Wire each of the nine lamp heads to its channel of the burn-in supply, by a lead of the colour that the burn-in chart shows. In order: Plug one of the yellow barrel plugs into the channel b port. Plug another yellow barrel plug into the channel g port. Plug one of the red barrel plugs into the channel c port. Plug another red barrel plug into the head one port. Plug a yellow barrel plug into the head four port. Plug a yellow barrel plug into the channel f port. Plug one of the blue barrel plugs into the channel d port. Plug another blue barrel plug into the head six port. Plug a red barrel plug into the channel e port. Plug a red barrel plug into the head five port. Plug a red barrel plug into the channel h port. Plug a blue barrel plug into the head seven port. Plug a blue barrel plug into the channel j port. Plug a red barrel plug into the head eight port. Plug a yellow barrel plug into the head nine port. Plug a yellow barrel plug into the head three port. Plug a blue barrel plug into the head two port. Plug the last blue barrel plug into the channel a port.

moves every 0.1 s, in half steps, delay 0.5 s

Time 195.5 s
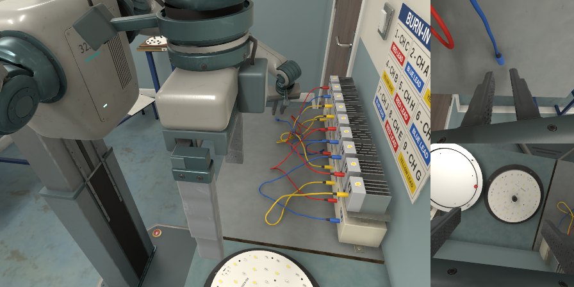C539 R497565303500600500521500598128e424476264 L553671509497591541400500493025e496583538

L498508499498500499475
hold
hold
hold
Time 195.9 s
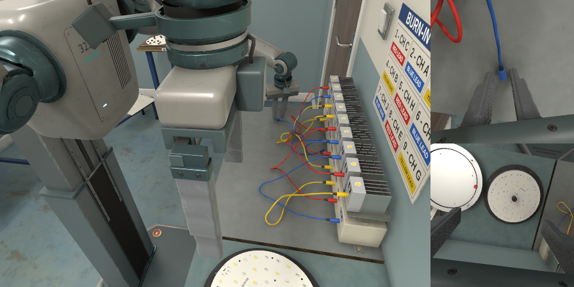C539 R497565303500600500521500598128e424476264 L553675506498599515401500486025e490582545

hold
L498498499
hold
hold
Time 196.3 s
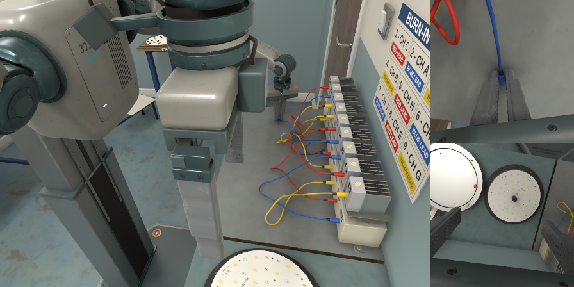C539 R497565303500600500521500598128e424476264 L553678506499599513401500486011e489582545

hold
hold
hold
L499498497
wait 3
L502480504504514501500
L506464509509532501500
L515456513514554500500e513476502
L525460517517572500500
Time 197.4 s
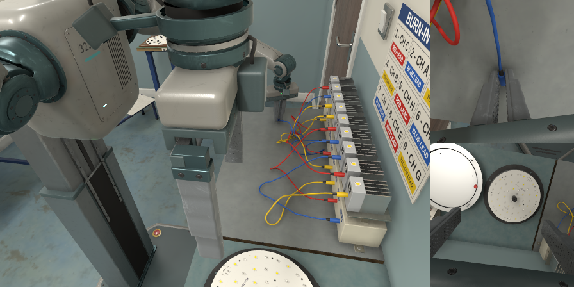C539 R497565303500600500521500598128e424476264 L553678506499599513401500486011e489582545

L533470520521584497500
L538480523522592493500
L540486522522598488500
L543488522520600485500
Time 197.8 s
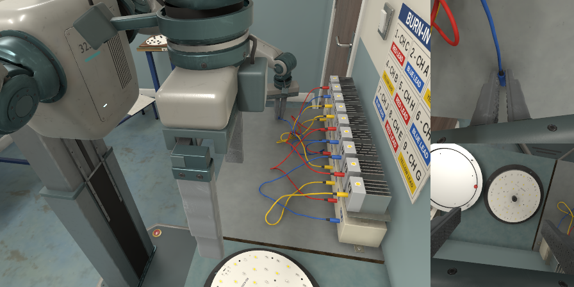C539 R497565303500600500521500598128e424476264 L554674507500599516400500497011e489581545

L548490515518600481500
L554492513516598480500e471472529
L561496503512594479500e477474523
L566498499508590481500
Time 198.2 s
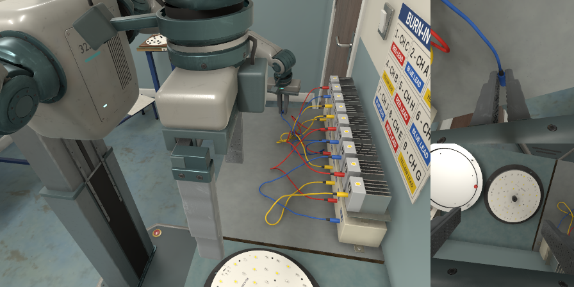C539 R497565303500600500521500598128e424476264 L560670510512596525411500545011e491578546

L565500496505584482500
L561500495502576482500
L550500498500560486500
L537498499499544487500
